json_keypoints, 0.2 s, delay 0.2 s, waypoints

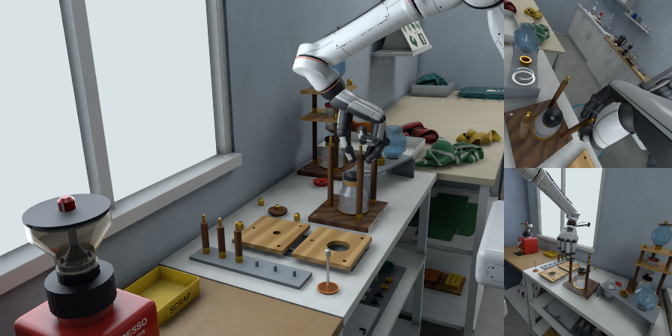R 516 -103 209, 1 1 -100, -83 -55 -1, 22, tips 21 45 176, 34 88 178, 9 88 177, -14 57 92, -31 57 81. Base. Camera 121 1099 593, 50 -81 -31, -86 -51 -5
{"arm": {"points": [515.7, -103.6, 329.5, 533.8, -91.4, 209.6, 498.9, -114.4, 209.3], "thumb": [21.2, 45.1, 176.4], "index": [33.8, 88.1, 178.2], "middle": [9.2, 88.2, 177.5], "ring": [-13.8, 57.3, 92.4], "little": [-30.5, 56.7, 81.4]}, "base": [0.0, 0.0, 0.000]}

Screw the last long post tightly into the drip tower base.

{"arm": {"points": [515.2, -102.1, 330.5, 526.0, -84.6, 210.5, 504.7, -120.0, 210.5], "thumb": [21.3, 45.0, 176.4], "index": [34.0, 88.3, 178.3], "middle": [8.5, 88.9, 177.6], "ring": [-13.8, 57.5, 93.9], "little": [-30.8, 56.8, 82.6]}, "base": [0.1, 0.1, 0.000]}
